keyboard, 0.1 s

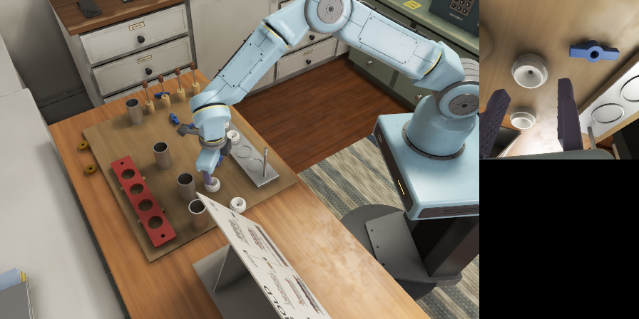R -78 781 645, -1 100 0, 28 0 96, 52. Camera 1703, -1 76 65, 100 2 0

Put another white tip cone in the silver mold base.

> a2 f5 s4 q1
